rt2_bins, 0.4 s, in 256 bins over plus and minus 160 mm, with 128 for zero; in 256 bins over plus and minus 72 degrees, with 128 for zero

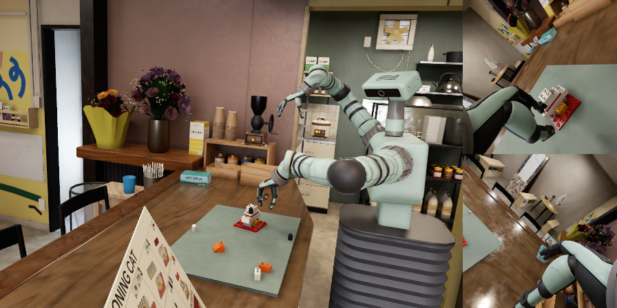R 421 -104 420, 0 0 -100, 100 0 0, 81, tips 13 -10 103, 18 89 104, 3 90 105. L 433 233 117, 0 0 -100, -95 32 0, 16, tips 13 -19 104, 13 -59 105, 6 -37 60. Base. Camera 216 1400 526, 29 -94 -19, -95 -30 6

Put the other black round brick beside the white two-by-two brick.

0 128 129 128 128 128 128 0 128 128 128 128 128 128 128 128 128 61 144 107 128 128 105 203 128 128 128 128 128 128 127 128 128 128 128 128
